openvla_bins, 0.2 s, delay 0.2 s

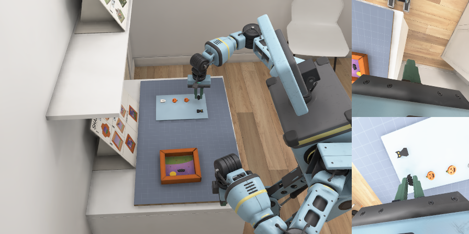R 115 -107 1851, 2 71 70, -100 -1 4, 15. L 172 310 1318, 2 72 69, 4 69 -72, 0. Base. Camera 1279, -2 -72 -70

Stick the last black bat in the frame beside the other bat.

122 157 94 129 154 153 25 128 128 128 128 128 128 0 128 128 128
